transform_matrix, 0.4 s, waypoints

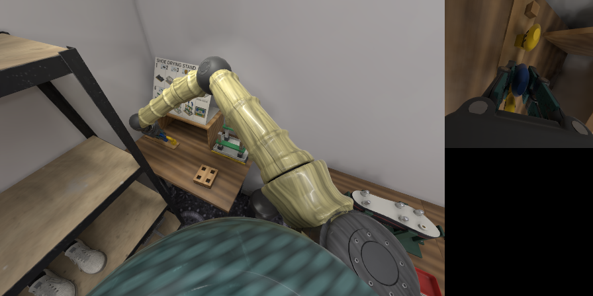R 937 41 91, 45 -26 -85, 55 -67 50, 24. Base. Head -25 48. Camera 122 -33 754, 61 -28 -74, -41 -91 0
matrix: 0.706 0.545 0.452 0.937 0.690 -0.675 -0.263 0.041 0.162 0.497 -0.852 0.091; gripper: 0.024
base: 0.000 0.000 0.000
head: -0.428 0.839

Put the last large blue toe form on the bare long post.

matrix: 0.706 0.544 0.453 0.923 0.689 -0.675 -0.263 0.025 0.163 0.498 -0.852 0.196; gripper: 0.014
head: -0.426 0.839
